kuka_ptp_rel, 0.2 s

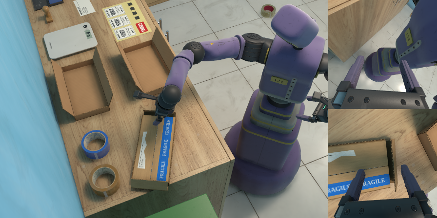R joints 124 53 -109 64 -100 103 76, 435 -401 78, -8 -38 -92, -94 -29 20, 68. L joints 66 50 -19 123 -48 94 -17, 266 86 147, -30 -76 -58, -95 20 23, 68. Torso joints 187. Camera 1131 -19 1231, -51 -26 -82, -40 92 -4

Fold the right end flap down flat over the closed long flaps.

R: PTP_REL {A1 0.02, A2 0.13, A3 -0.14, A4 0.24, A5 -0.18, A6 0.38, A7 0.03}
